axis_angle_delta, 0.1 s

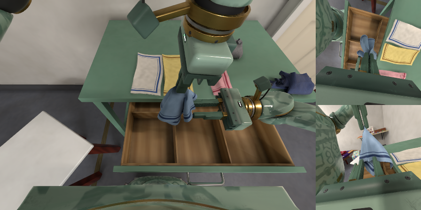R 370 -108 888, 0 100 -4, 100 0 -1, 25. L 378 -52 981, 2 10 -100, 100 0 2, 3. Base. Head 0 60. Camera 211 0 1187, 50 0 -87, 0 -100 0

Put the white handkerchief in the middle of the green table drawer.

right position: 0.5 -1.3 0.4; rotation: -1.00 -0.02 0.01 5.0; gripper: 2.9
left position: 1.3 2.9 1.1; rotation: -0.59 -0.81 -0.01 3.4; gripper: 0.2
base: 0.0 0.0 0.0
